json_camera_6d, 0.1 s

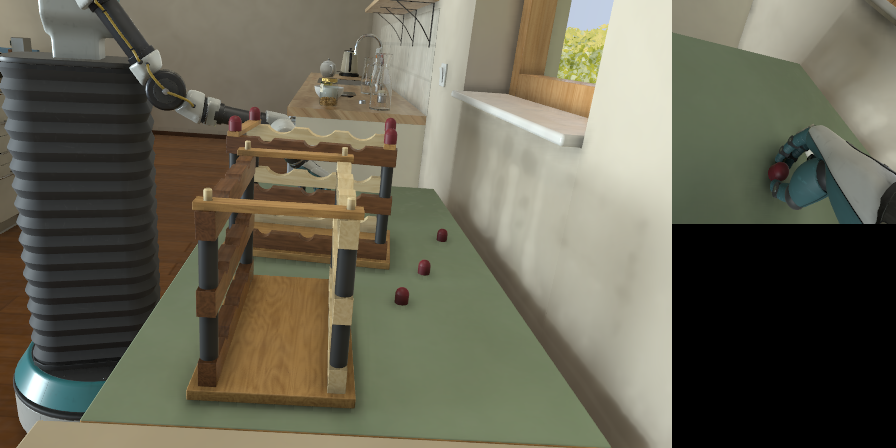R -66 -60 1525, -6 95 32, 86 -11 50, 21, tips 15 27 125, 24 65 126, 6 63 126, -10 40 66, -21 39 60. Base. Camera 455, 7 -95 -32
{"arm": {"position": [-0.066, -0.060, 1.525], "rotation": [-0.511, -0.305, 0.804, 0.857, -0.111, 0.503], "gripper": 0.021, "thumb": [0.015, 0.027, 0.125], "index": [0.024, 0.065, 0.126], "middle": [0.006, 0.063, 0.126], "ring": [-0.010, 0.040, 0.066], "little": [-0.021, 0.039, 0.060]}, "base": [0.000, 0.000, 0.000]}

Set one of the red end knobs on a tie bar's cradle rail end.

{"arm": {"position": [-0.066, -0.059, 1.525], "rotation": [-0.511, -0.305, 0.804, 0.857, -0.110, 0.503], "gripper": 0.006, "thumb": [0.015, 0.031, 0.124], "index": [0.024, 0.063, 0.125], "middle": [0.006, 0.061, 0.125], "ring": [-0.010, 0.040, 0.066], "little": [-0.021, 0.039, 0.060]}, "base": [0.000, 0.000, 0.000]}
